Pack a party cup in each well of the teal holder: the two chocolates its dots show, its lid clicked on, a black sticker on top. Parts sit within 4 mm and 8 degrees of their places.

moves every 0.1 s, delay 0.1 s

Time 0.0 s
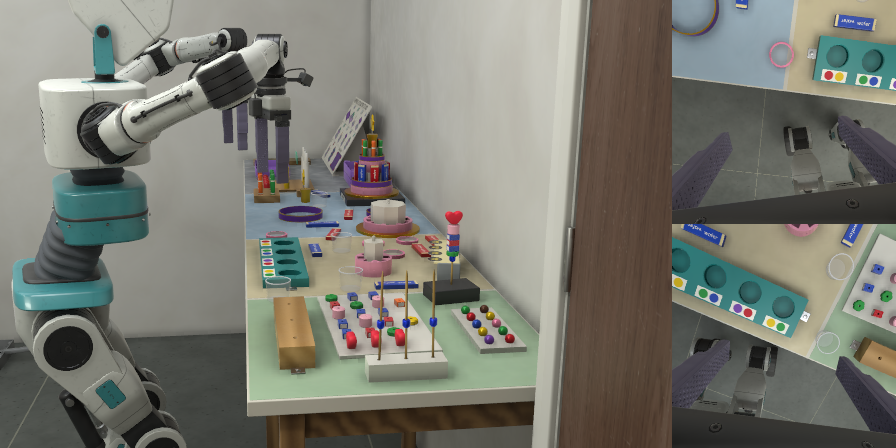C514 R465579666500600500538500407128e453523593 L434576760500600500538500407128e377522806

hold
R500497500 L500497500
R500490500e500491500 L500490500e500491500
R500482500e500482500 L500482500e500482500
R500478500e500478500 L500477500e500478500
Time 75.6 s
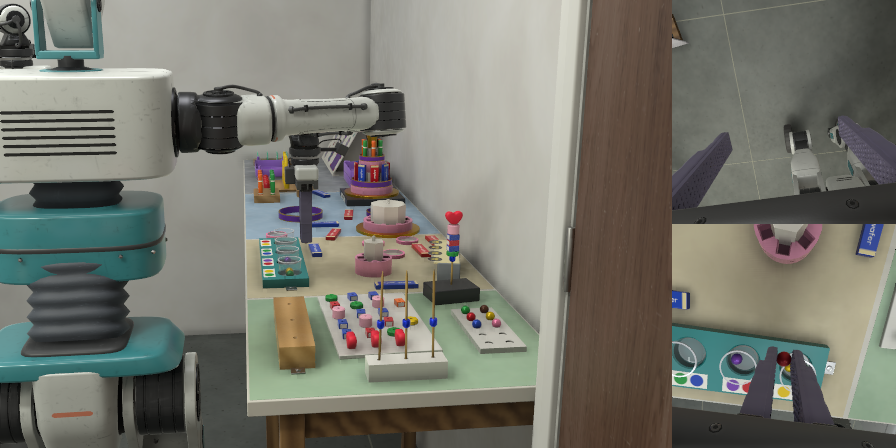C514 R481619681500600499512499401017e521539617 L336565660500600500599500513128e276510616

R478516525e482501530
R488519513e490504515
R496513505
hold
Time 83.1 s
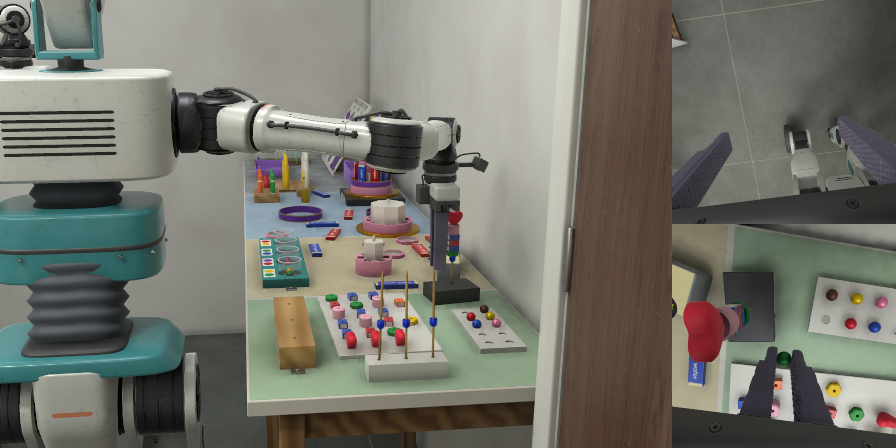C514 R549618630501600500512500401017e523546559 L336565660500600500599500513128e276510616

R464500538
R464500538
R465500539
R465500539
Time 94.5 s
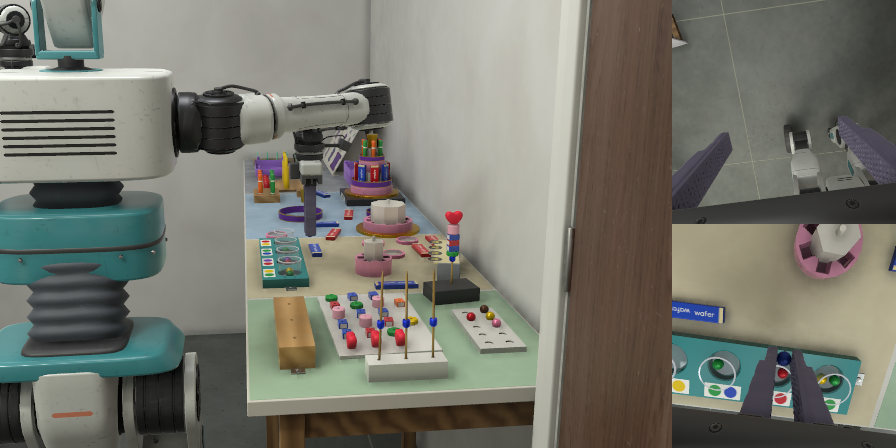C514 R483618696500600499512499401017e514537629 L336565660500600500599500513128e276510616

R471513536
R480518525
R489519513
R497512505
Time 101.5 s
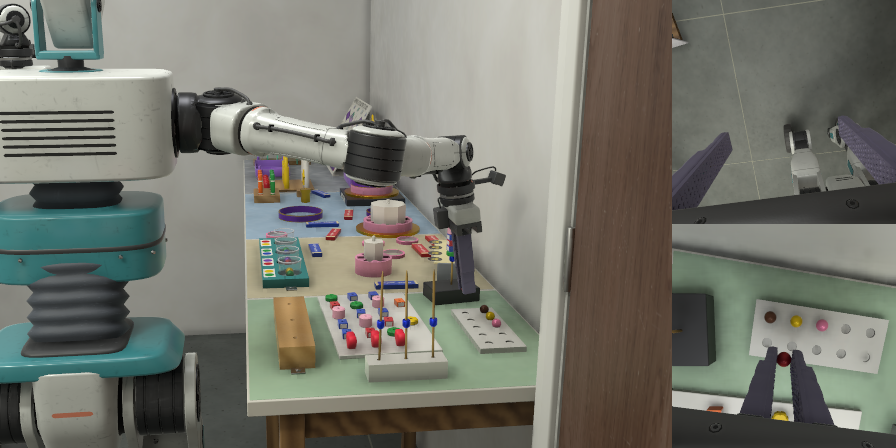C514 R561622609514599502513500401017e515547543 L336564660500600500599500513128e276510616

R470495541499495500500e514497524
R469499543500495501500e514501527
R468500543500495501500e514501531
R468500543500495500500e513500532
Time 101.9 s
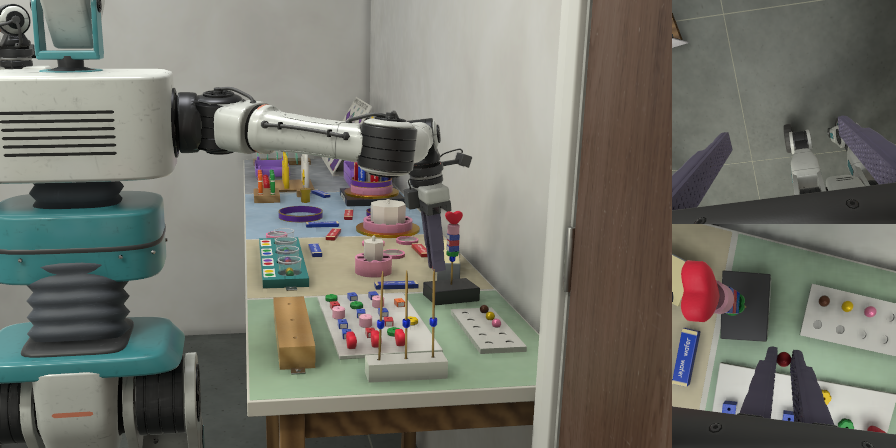C514 R548618627514599502520499402017e520546552 L336565660500600500599500513128e276510616

R469500543500495500500
R469500543501495501500
R468501543501495501500
R468500543500495500500
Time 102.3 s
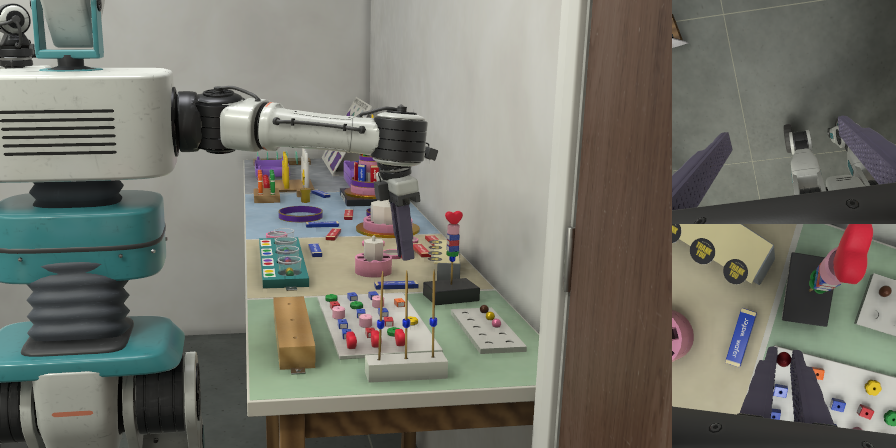C514 R535617646514599503527499404017e526544568 L336565660500600500599500513128e276510616

R469500543500495500500
R469500543501495500500
R469500543501495500500
R469500543500495501500
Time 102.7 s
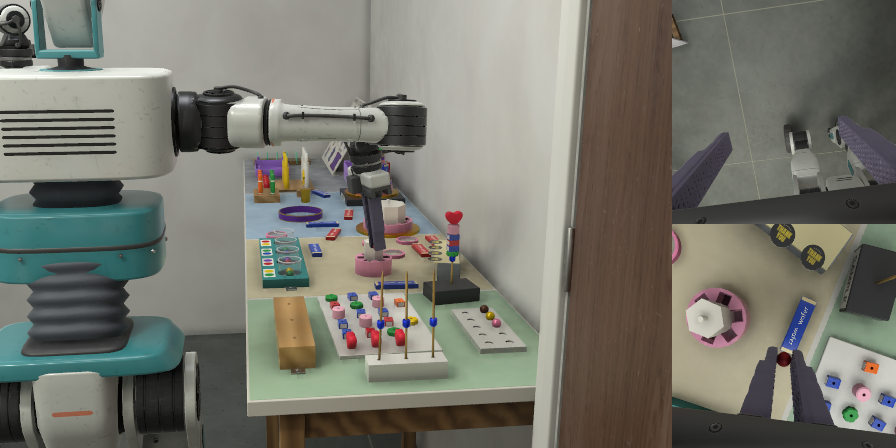C514 R521618664514599504534499406017e528541589 L336565660500600500599500513128e276510616

R469500543500495501500
R469500543501495500500
R468500543501495500500
R468499543501495500500e481494546 Le501500500
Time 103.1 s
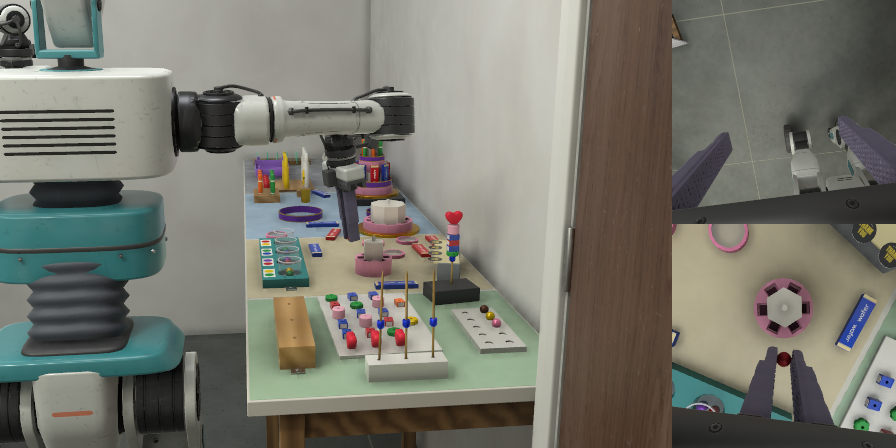C514 R507618683513599505541499409017e524540610 L336565660500600500599500513128e276510616

R469499543501495500500
R469499543501495500500
R469501543500495500500
R469500543500495500500
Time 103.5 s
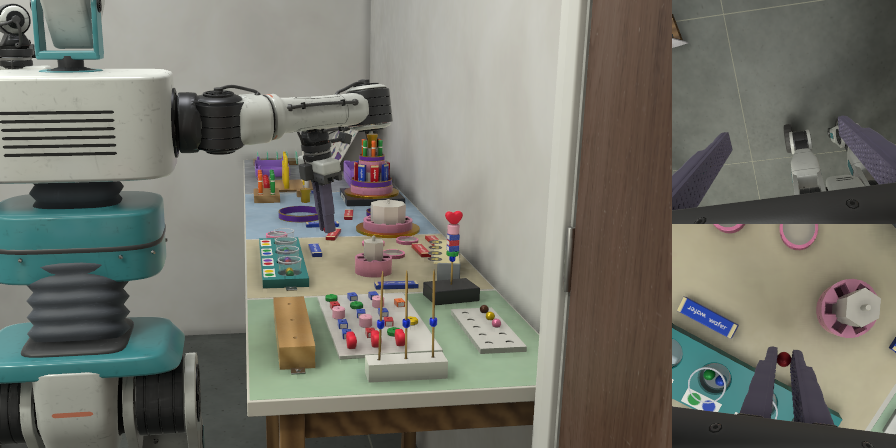C514 R491618704512599506549499413017e510538634 L336565660500600500599500513128e276510616

R469500543501495500500
R468500543501495500500
R469501543501495500500
R470507542501495500500
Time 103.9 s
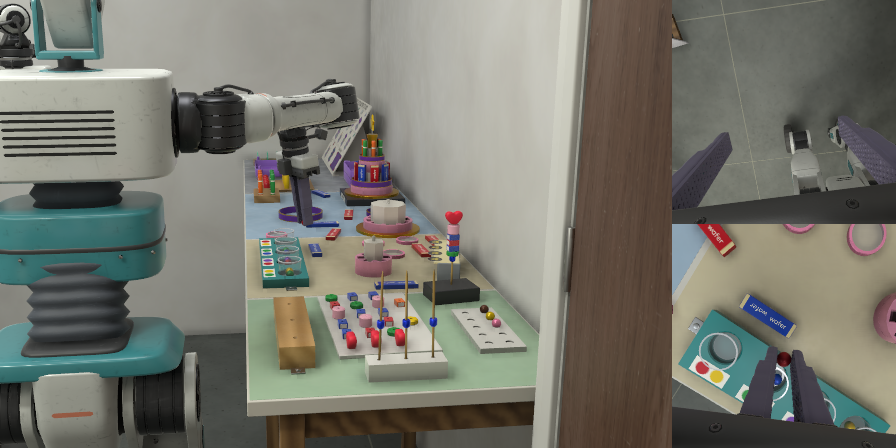C514 R477618723512599506555499417017e492540651 L336565660500600500599500513128e276510616

R473512539501496500500
R481518527501497499500
R490520515
R498513506
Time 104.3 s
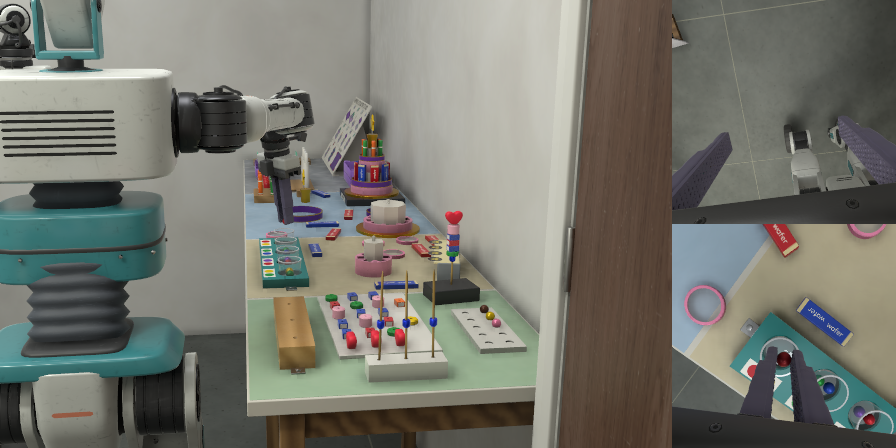C514 R467623736511599507559499419017e475544659 L336565660500600500599500513128e276510616

R500504502
hold
hold
R500499500501499501500
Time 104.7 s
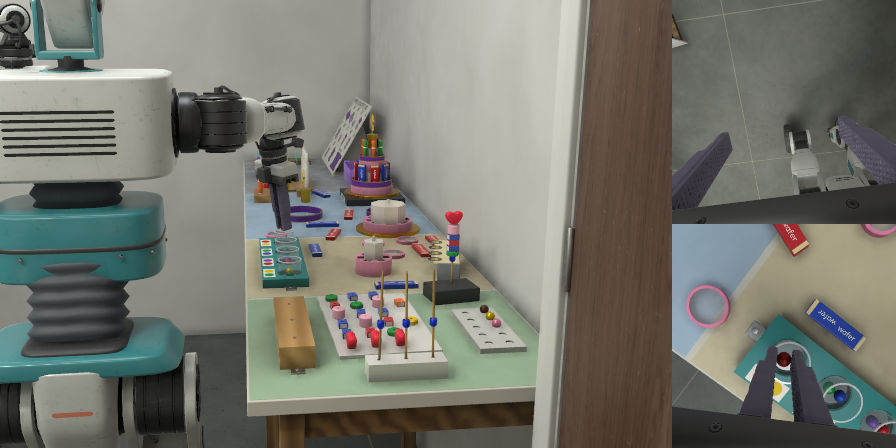C514 R467626738512599508559499420017e472547660 L336565660500600500599500513128e276510616

R499498501501499501511
hold
hold
hold
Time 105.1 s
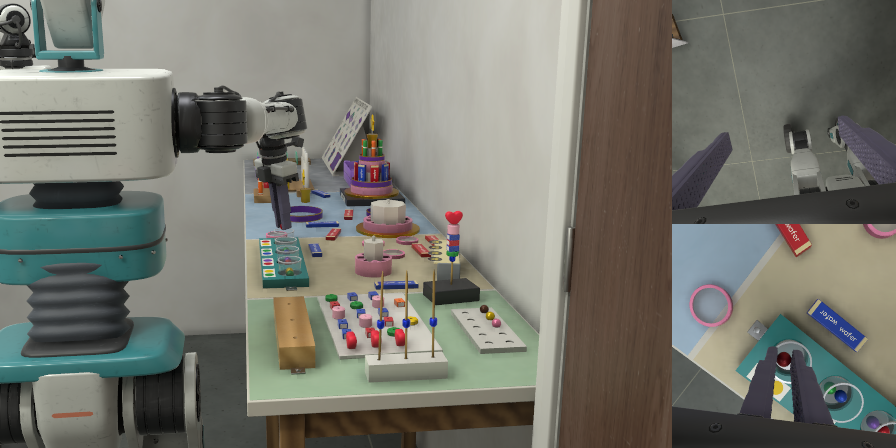C514 R466625738511599509560500420017e473546659 L336565660500600500599500513128e276510616

hold
hold
hold
hold
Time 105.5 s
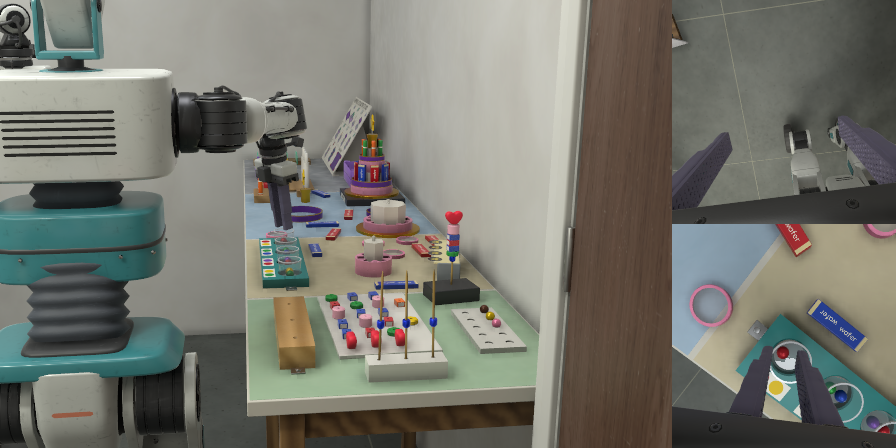C514 R466625738511599509560500420028e473546659 L336565660500600500599500513128e276510616

hold
R500496500
R501492499
R506488492500501500500
R513486483500502500500
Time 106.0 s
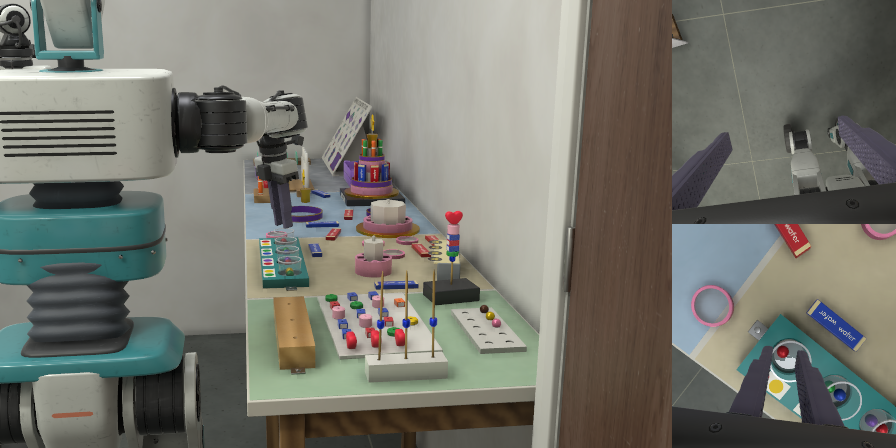C514 R467624738511599509560500420028e473545659 L336565660500600500599500513128e276510616

R523489472499503501500
R531494463499504501500e550488473 Le500500500
R534498458499505501500
R534499457499505502500
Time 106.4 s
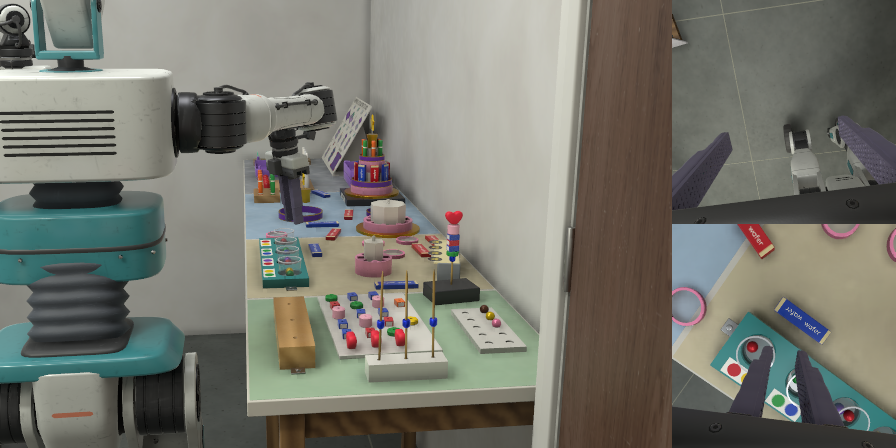C514 R476619727511599508557500418028e492540651 L336565660500600500599500513128e276510616

R534500458498505502500
R533500458498505501500
R533500458498505501500
R534500458499504501500
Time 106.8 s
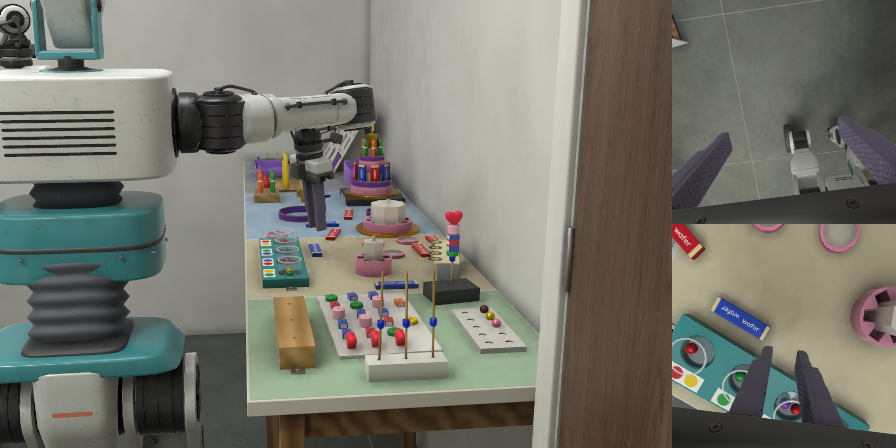C514 R490619708510599506550501413028e510539635 L336565660500600500599500513128e276510616

R534500458499504501500
R534500458499505501500
R533500459498505501500
R533501459498505501500
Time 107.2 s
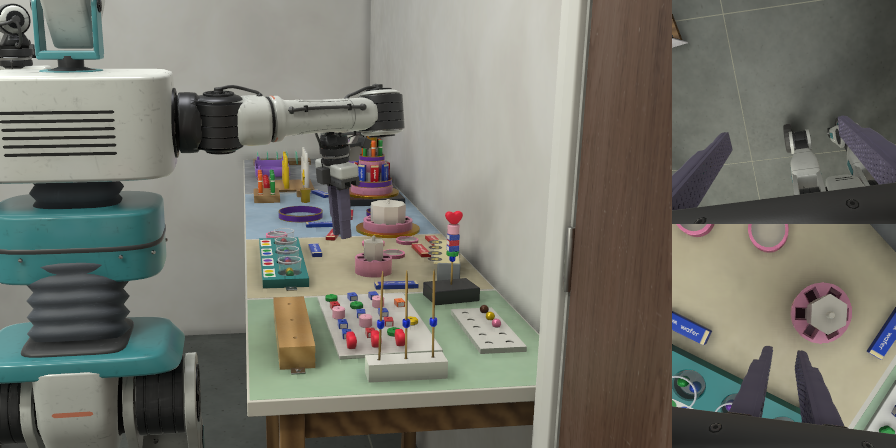C514 R505619690508600505544501410028e521540616 L336565660500600500599500513128e276510616

R534501458499505501500
R534500458499505502500
R534500458499505502500
R533500459499505501500e502506458
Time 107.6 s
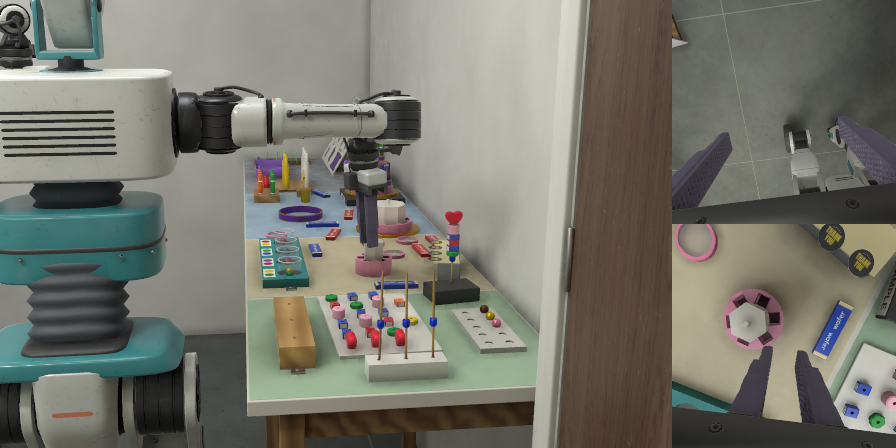C514 R520619672507600503537501407028e527541596 L336565660500600500599500513128e276510616

R533500459499504501500e500506460
R533500459499504501500e498505463
R534500458499505501500e496505465
R534500458499505501500e494506465
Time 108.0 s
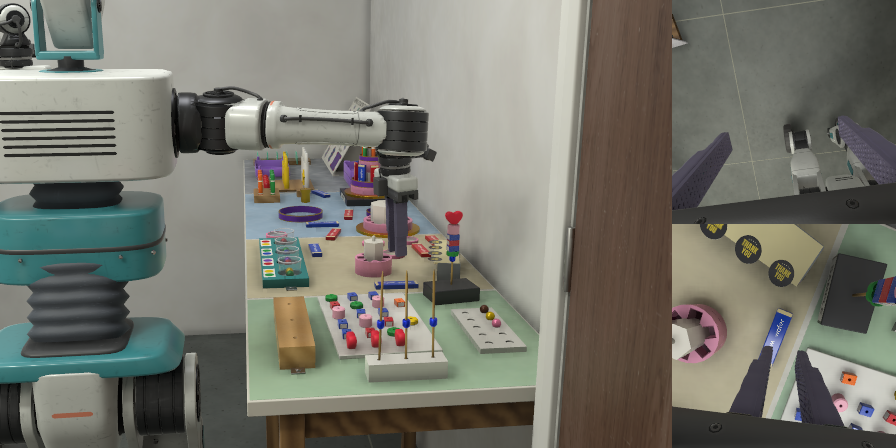C514 R537619651505600502530501405028e527544574 L336565660500600500599500513128e276510616

R534500459499505501500
R534500459499505501500
R533500458499505501500
R533500458499505500500e492504477
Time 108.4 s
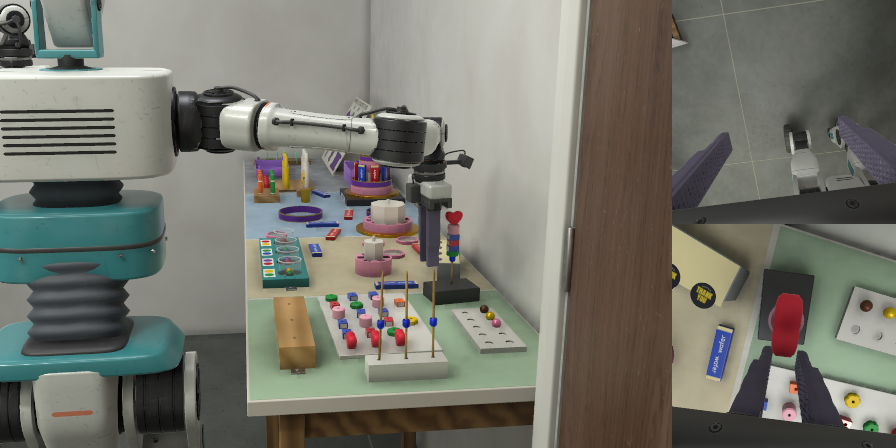C514 R550619636503600501524500403028e524545564 L336565660500600500599500513128e276510616

R534501459500505500500
R534502460500505501500
R533506460499504501500
R530512463499504501500e497504494
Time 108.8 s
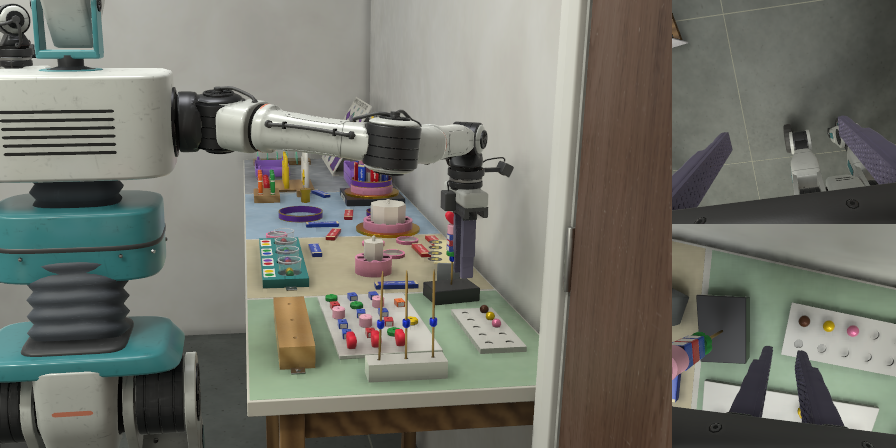C514 R564619617501600501516501401028e521545555 L336565660500600500599500513128e276510616

R521518474
R511520486
R505512495500501499500
R501504499
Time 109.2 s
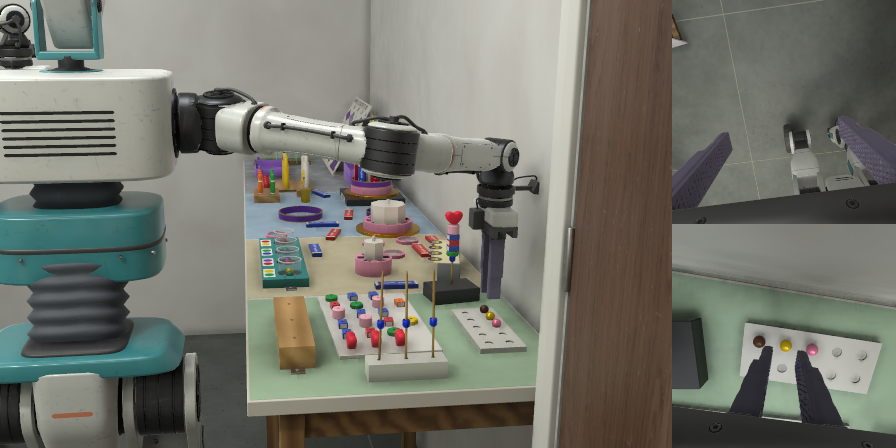C514 R574626606500600500513500401028e521547554 L336565660500600500599500513128e276510616

hold
hold
R500509501499500500500
R500517502
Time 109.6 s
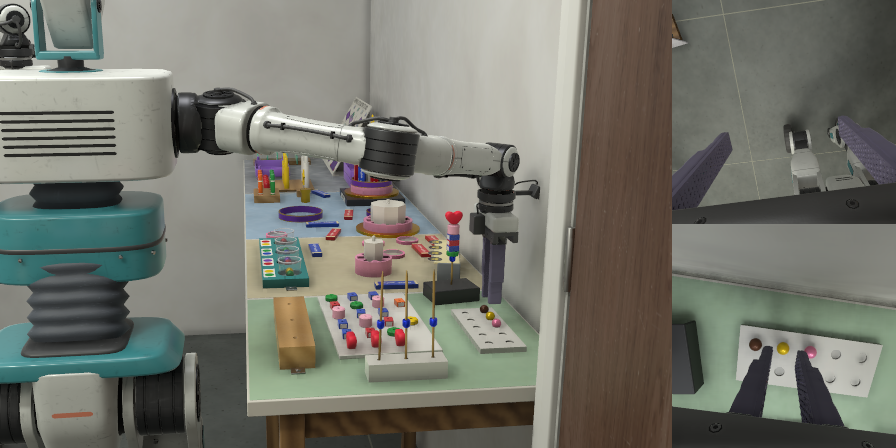C514 R574628605500600500512500401028e521548554 L336565660500600500599500513128e276510616

R501517502
R501514500
R500511500
R500508500e498506499
